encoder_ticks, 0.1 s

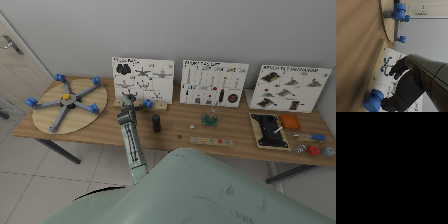R joints 41 13 91 -16 -42 -49, 534 -497 874, -9 -81 -58, 99 -11 1, 68, tips 19 12 148, 31 99 150, 8 99 150, -13 48 80. Torso joints 654. Base. Head -61 54. Camera 66 -64 1625, 29 -51 -81, -87 -49 0
2519,2192,3078,1864,1570,1490,68,19,12,148,31,99,150,8,99,150,-13,48,80,654,0,0,2048,1358,2667

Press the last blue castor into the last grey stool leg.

2517,2202,3060,1767,1550,1593,68,19,13,148,31,100,150,8,99,150,-13,48,79,654,0,0,2048,1358,2667
